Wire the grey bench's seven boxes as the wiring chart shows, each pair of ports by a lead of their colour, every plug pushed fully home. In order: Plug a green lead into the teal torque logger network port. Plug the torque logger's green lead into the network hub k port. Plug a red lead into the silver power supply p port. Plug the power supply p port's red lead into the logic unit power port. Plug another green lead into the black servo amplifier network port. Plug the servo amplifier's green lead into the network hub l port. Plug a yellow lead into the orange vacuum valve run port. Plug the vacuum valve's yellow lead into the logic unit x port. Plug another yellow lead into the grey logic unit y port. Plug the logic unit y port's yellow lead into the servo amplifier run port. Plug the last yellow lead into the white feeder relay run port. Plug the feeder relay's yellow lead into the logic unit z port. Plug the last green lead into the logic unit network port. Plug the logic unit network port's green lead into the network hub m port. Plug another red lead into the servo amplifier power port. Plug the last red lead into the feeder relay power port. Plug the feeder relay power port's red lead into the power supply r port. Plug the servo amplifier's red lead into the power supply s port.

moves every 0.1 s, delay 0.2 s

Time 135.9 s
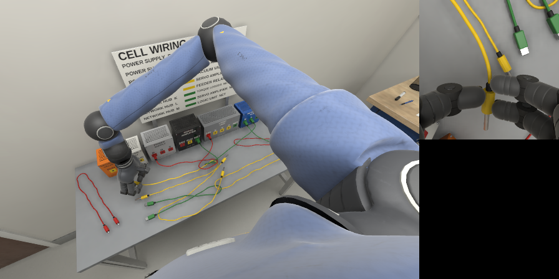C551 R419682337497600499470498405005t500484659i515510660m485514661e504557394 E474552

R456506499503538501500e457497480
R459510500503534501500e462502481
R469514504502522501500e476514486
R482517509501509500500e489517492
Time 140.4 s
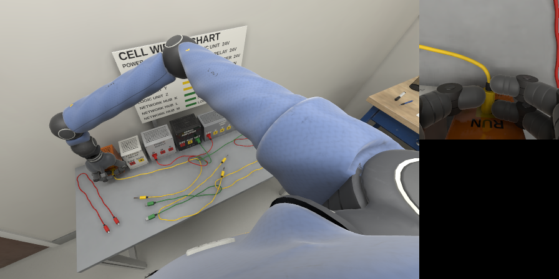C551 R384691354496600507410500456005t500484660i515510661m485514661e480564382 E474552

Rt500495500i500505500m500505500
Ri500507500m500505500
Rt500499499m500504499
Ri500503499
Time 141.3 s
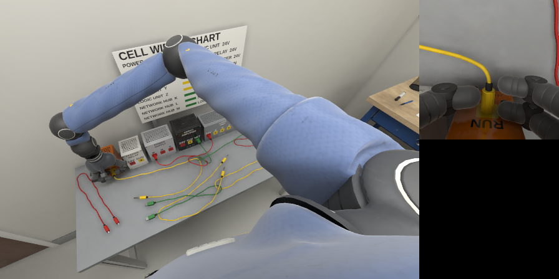C551 R384691354496600507410500456017t500480659i515518660m485521660e480564383 E474552

R507482492500496500500m500498500
R518480486499484499500
R528480480499472498500t500497500i500503500m500503500
R531485479499465499500m500503500
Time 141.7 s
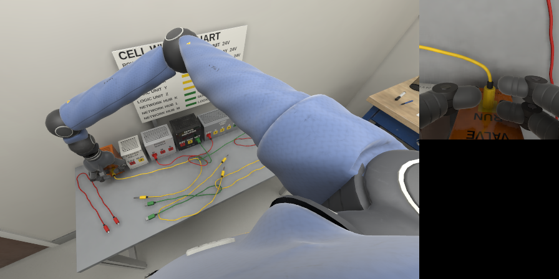C551 R386685352496600507411500454016t500480659i515518660m485519660e482559384 E474552

R530492479498461498500e515483508
R528497480498459498500e510484506
R526499480499459498500e508486504
R526500480499459498500e505487502
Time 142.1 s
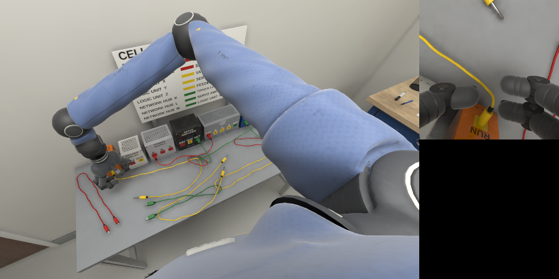C551 R399680343495600503445500417021t500478659i515521660m485521660e488551388 E474552

R527500481499460498500
R528502481500461498500
R528507480500464498500
R522509483500475498500e498498499
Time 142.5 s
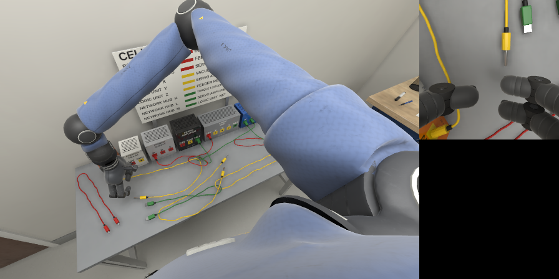C551 R411680335497600500505500400022t500477659i515521660m485521660e491544389 E474552

R516510488500486498500
R508506493500494499500
hold
hold
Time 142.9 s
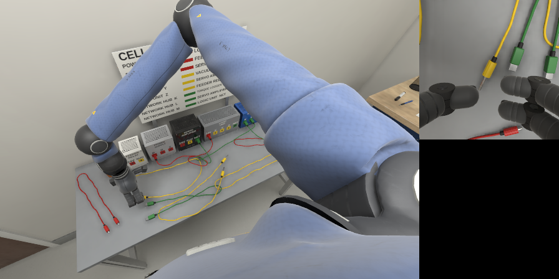C551 R421684328499600500544501410022t500477659i515521660m485521660e490543389 E474552

hold
R500503499497504499500
R501508500495508497500
R503512502493512497500
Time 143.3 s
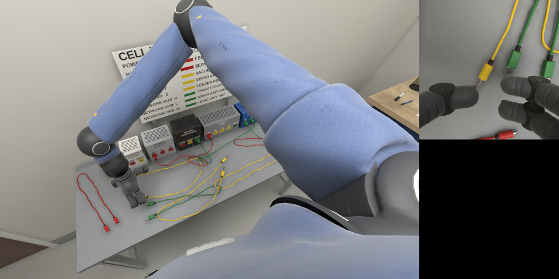C551 R421685328499600499544500410022t500477659i515521660m485521660e491543389 E474552

R503513504491515497500
R504515503490516497500
R503516503490515498500
R502517501492512499500
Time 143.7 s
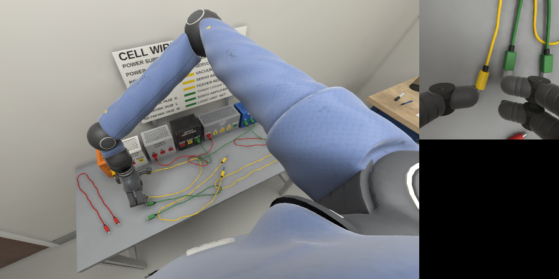C551 R423691329503599487526487404022t500477659i515521660m485521660e497551392 E474552

R502517500495508499500
R500515500498504500500e506513501
R499512499
R499508499500500500500
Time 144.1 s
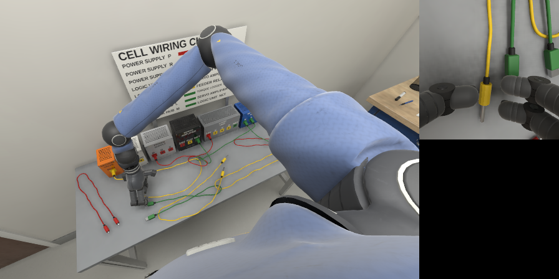C551 R424699329502597476510476403022t500477659i515521660m485521660e505562394 E474552

R500506499
R501503499
Rt500499500
hold
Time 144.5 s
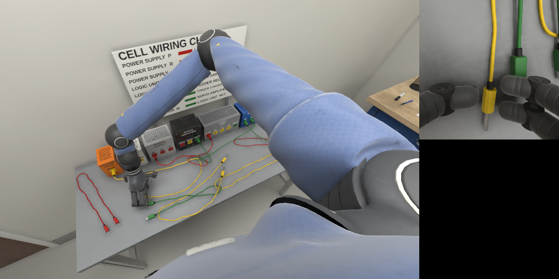C551 R424702330502597476509476403021t500478658i515521660m485521660e505564394 E474552

hold
R502501499
R503501499t500503501i500496500m500496500
Rt500504501i500495500m500495500
Rt500504501m500495500
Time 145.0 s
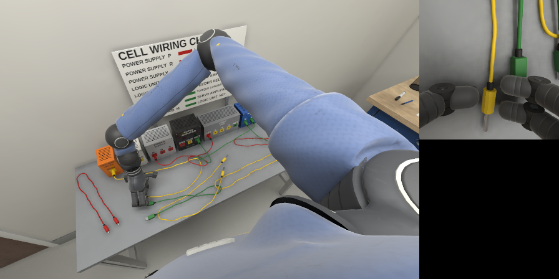C551 R424702330501597476510476403021t500478658i515521660m485521660e505564394 E474552

Rt500504500i500495500m500495500
Rt500503500i500495500m500495500
Rt500503500i500495500m500495500
Rt500503500i500495500m500501500
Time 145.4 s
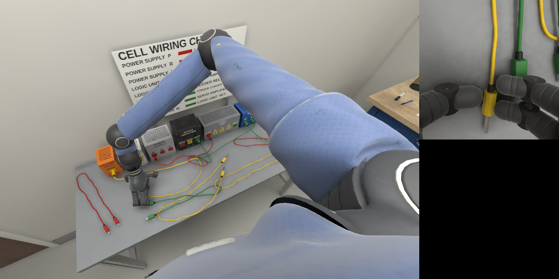C551 R424702330501597476510476403012t500482658i515516660m485516660e505564394 E474552

Rt500499500i500495500
Rt500499500i500500499m500499500
Rt500504498i500497498m500494498
Rt500509496i500494496m500491496
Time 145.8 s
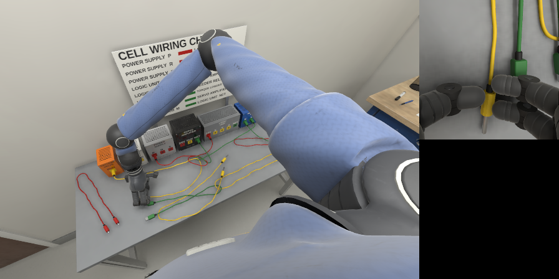C551 R425702330501597476510476403006t500484658i515511661m485515660e506564394 E474552

Rt500512494i500491495m500489495
hold
Ri500490495
hold
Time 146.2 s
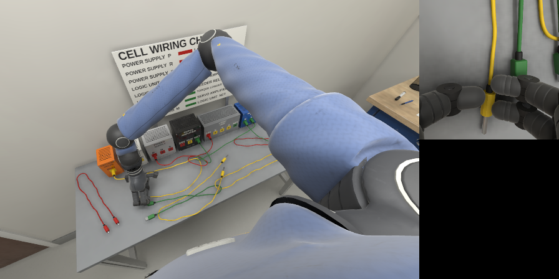C551 R425702330501597476510476403006t500484658i515511660m485514660e506564394 E474552

hold
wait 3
R500497498
R500492498
R500485499t500513493i500490494m500488494
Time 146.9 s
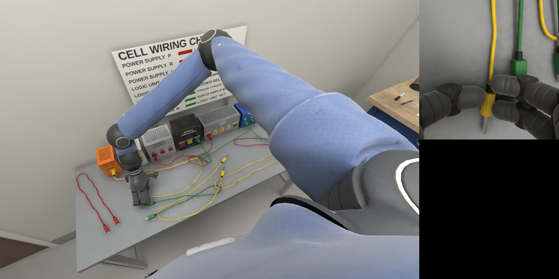C551 R425702330501597476509476403005t500485658i515510661m485514660e506564394 E474552

R500480499
R500477499
R500477498e502483502
R499485499e501490501
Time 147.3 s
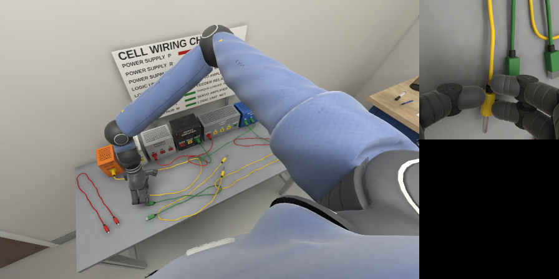C551 R425697330501597476510476403005t500485659i515510661m485514660e507561395 E474552

Re499497500
hold
hold
R509494505500502500500
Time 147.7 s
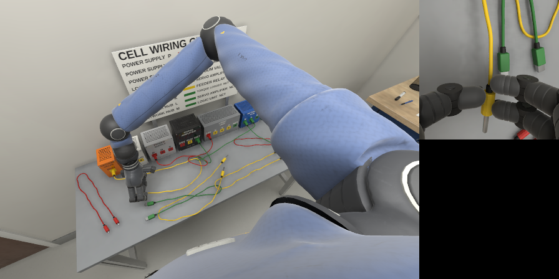C551 R425690330501597476510476403005t500485659i515510661m485514661e507556395 E474552

R519489512501504500500
R527484519501506500500
R533482523501508500500
R536483526501510500500
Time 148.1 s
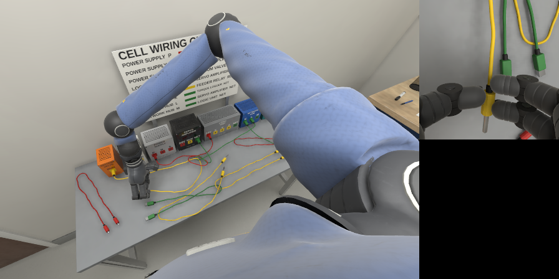C551 R429688332501597476507476403005t500485659i515510661m485514661e513554397 E474552

R537486527501511500500e554488509
R538491527501514500500e556490506
R539495527501516499500e558496504
R539498527501517499500e559500502
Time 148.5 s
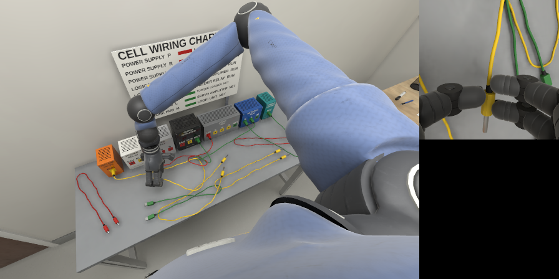C551 R444681344496597478492478403005t500485659i515510661m485514661e535548401 E474552

R539499527501517499500e559500499
R539498529501518500500e560499495
R539499528501518499500e558499494
R539498528501518499500e556499491
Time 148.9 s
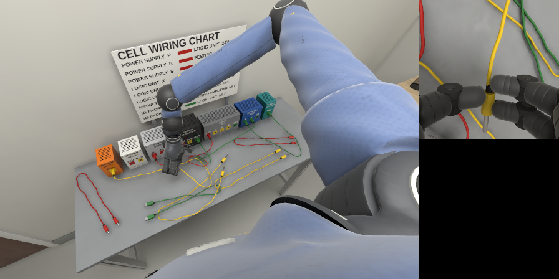C551 R462680357491598481467479408005t500485659i515510661m485514661e561546401 E474552

R539500527502518499500e553501488
R539499528502518499500e552501486
R539499528501517499500
R539499528501517499500e548499483
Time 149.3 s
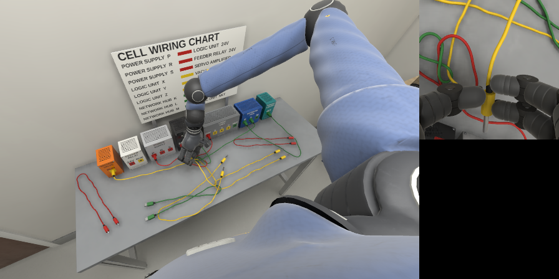C551 R480681370487598485443481420005t500485659i515510661m485514661e585547397 E474552

R539500527502517499500e544500482
R537502527502515499500e540502483
R536506526501512499500e534502484
R535508525501510499500e531503484
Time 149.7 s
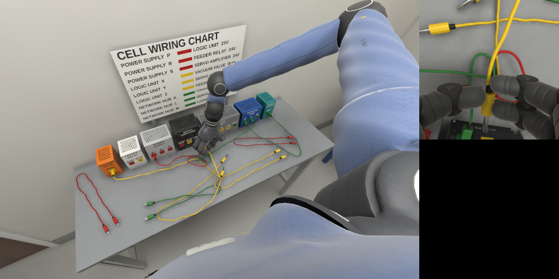C551 R497680383484598491423482438005t500485659i515510661m485514661e606546389 E474552

R533509524501509499500e527505485
R522511523501507499500
R509514520
R500513515501501499500
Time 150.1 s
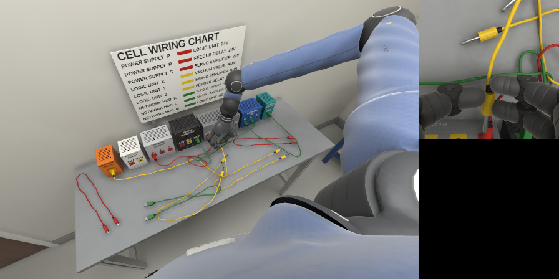C551 R513684395484599494414483452005t500485659i515510661m485514661e620548382 E474552

R496509510
R496504504
hold
hold
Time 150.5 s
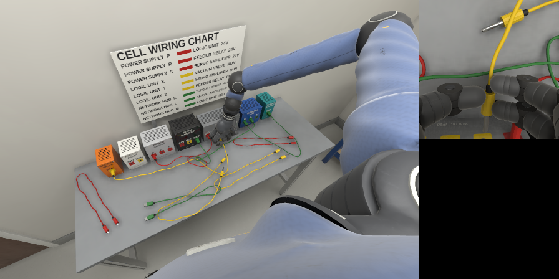C551 R515691402485599495412484455005t500485659i515510661m485514661e618550383 E474552

hold
hold
R497499504
R496499508
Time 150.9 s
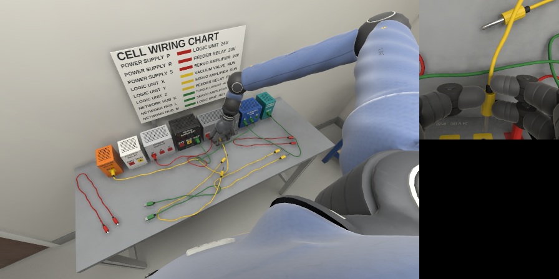C551 R515691403485599495412484455005t500485659i515510661m485514661e618550383 E474552

R496499506500501500500
R497499503
R498499502
R498499503
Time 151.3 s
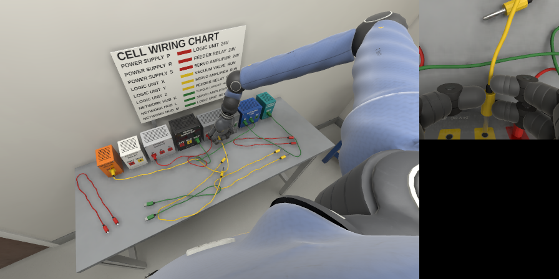C551 R514691405485599495412484455005t500485659i515510661m485514661e617551384 E474552

R497498504
R496498504
R496498506e496498502
R497498506e496498502
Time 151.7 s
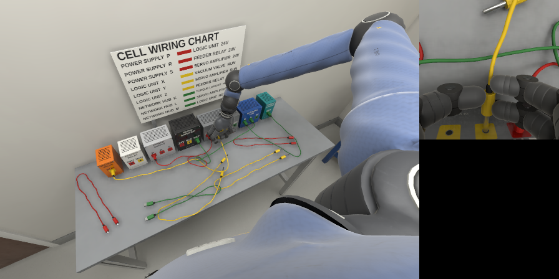C551 R513691407485599495412484456005t500485659i515510661m485514661e616551385 E474552

R498498504e496500503
R498499501
hold
hold
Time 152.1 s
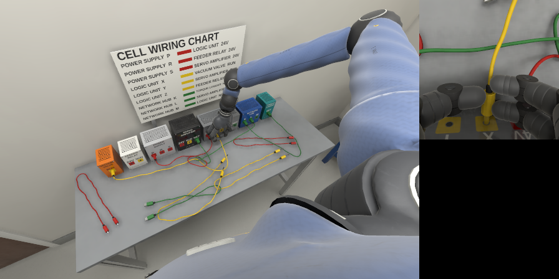C551 R512691410485599495412484456005t500485659i515510661m485514661e614549386 E474552

hold
Rt500515491i500488493m500486493
Rt500519487i500485490m500482490
R498498503i500484490
R497498506t500520487m500481490
R496498507
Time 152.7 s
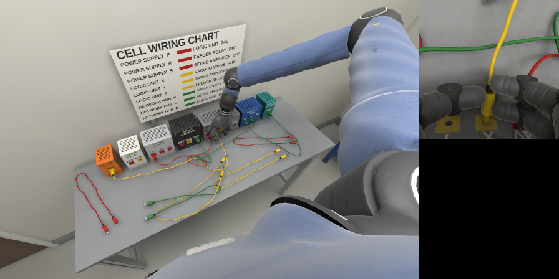C551 R512690410485599496412484456005t500485659i515510661m485514661e614549386 E474552

R494498509i500484489
R494498510501500500500t500520486
R494498509
R496498507
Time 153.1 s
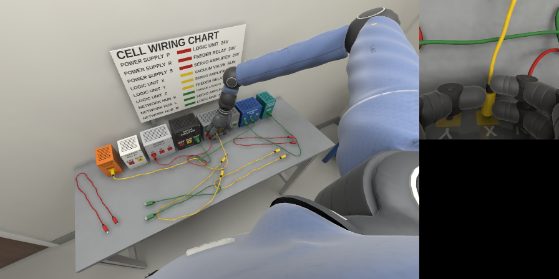C551 R511690413485599495412484456004t500485659i515510661m485514661e612549387 E474552

hold
hold
R498498502
R500498499
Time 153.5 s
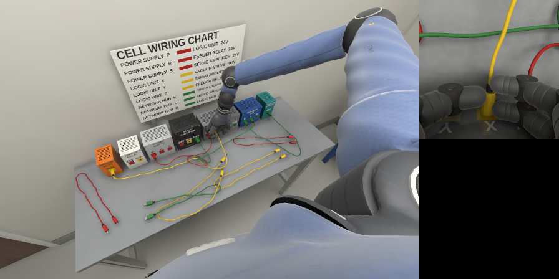C551 R510690414485599496412484455004t500485659i515510661m485514661e611549388 E474552

R500499498t500514490i500489492m500486492
Rt500504496i500500496m500496497
Rt500496499i500507498m500503499
Rt500495500i500508499m500504500
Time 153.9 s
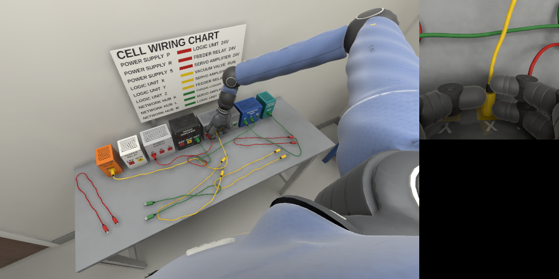C551 R510690413485599496412485455004t500485659i515510661m485514661e612549387 E474552

R500498499t500495500i500508500m500504500
Ri500504501
Rt500499500i500501501m500501500
R499498498
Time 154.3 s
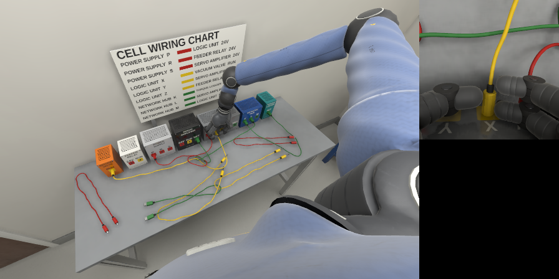C551 R511690413485599496412485455014t500481658i515517660m485517660e612549387 E474552

R500495497i500499500
R500491496
R501484494500501500500
R503479489500505499500
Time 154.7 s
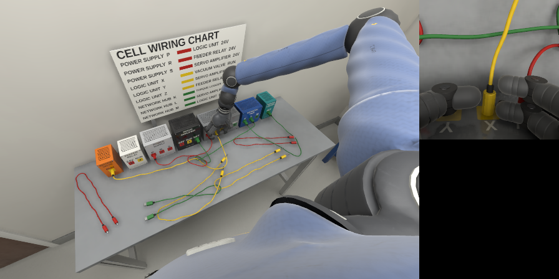C551 R511689413485599496412485455016t500480658i515518660m485518660e612549386 E474552

R505476477500516497500
R506476465501527495500t500497500i500503500m500503500
R506483462500533494500e510508495
R506493466499535494500i500503500e504516498
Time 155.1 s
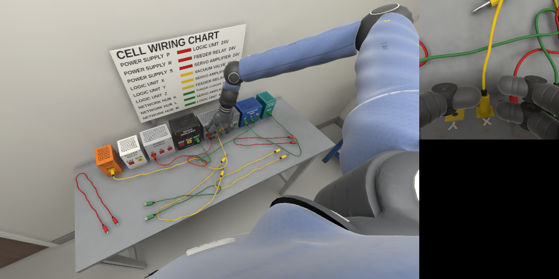C551 R512680405487599499405487472016t500480658i515518660m485518660e617547384 E474552

R506500467498536494500
R506503465498536494500
R505507468498531495500
R505511474498521497500
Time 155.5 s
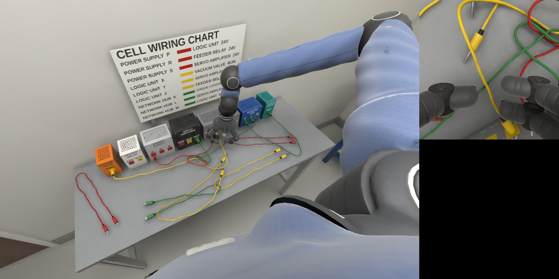C551 R515678390495600503403495526022t500477658i515521660m485521660e619550383 E474552

R504511483498511498500
R501505492
R500500497
hold
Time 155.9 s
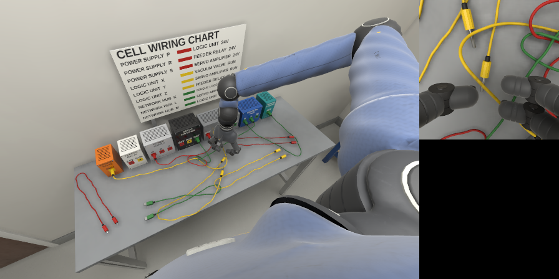C551 R518682381500600501414499551022t500477658i515521660m485521660e616554384 E474552

hold
R498507496500502500500e496502501
R497518493500504500500
R496526492500504500500
R497530491500505500500
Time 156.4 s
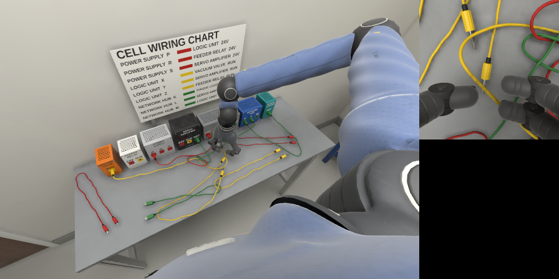C551 R517684381500600500415500552022t500477658i515521660m485521660e615555385 E474552

R498526493500504500500
R498519495
R499513497501501500500
R500511498e500504500
